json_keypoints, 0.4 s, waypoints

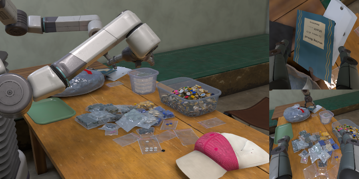R 684 -52 257, -6 87 -48, 100 6 -3, 126, tips 0 -75 146, 12 74 147, -12 74 147. L 595 592 61, 6 42 -90, 97 -22 -5, 126, tips 0 75 145, 12 -74 147, -12 -74 147. Camera 549 -1233 590, 11 93 -34, 99 -13 -4
{"right": {"points": [691.6, -156.4, 315.0, 611.0, -55.9, 259.1, 756.8, -47.3, 255.2], "thumb": [0.0, -74.9, 145.6], "index": [11.5, 73.6, 146.7], "middle": [-11.5, 73.6, 146.7]}, "left": {"points": [588.4, 541.3, 169.6, 666.1, 575.9, 57.8, 523.9, 608.5, 64.5], "thumb": [0.0, 75.1, 145.5], "index": [11.5, -74.1, 146.5], "middle": [-11.5, -74.1, 146.5]}}

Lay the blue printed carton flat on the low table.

{"right": {"points": [691.8, -156.6, 315.5, 611.3, -56.0, 259.6, 757.1, -47.3, 256.0]}, "left": {"points": [588.7, 552.7, 142.0, 656.2, 589.2, 30.8, 535.1, 617.1, 35.9], "thumb": [0.0, 60.6, 145.8], "index": [11.5, -59.1, 146.9], "middle": [-11.5, -59.1, 146.9]}}
